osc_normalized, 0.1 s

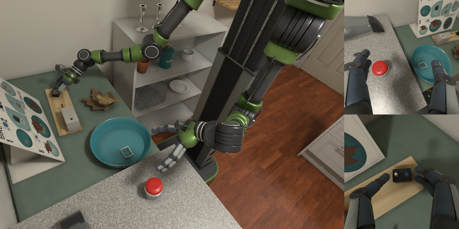R 670 -506 837, 59 -36 -72, -52 -85 0, 53, tips 0 -34 145, 12 36 146, -12 36 146. L 521 197 1079, 69 -33 -64, -43 -90 0, 126, tips 0 75 145, 12 -74 147, -12 -74 147. Base. Camera 802 470 1650, -52 -47 -72, -79 58 19

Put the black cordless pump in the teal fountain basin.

[0.005, -0.004, -0.025, 0.000, 0.000, 0.000, 0.05, 0.000, 0.000, 0.000, 0.000, 0.000, 0.000, 0.000, 0.000, 0.000, 0.000, 0.000, 0.000, 0.000, 0.000, 0.000, -1.00, 0.000, 0.000, 0.000, 0.000, 0.000, 0.000, 0.000, 0.000, 0.000, 0.000, 0.000, 0.000]
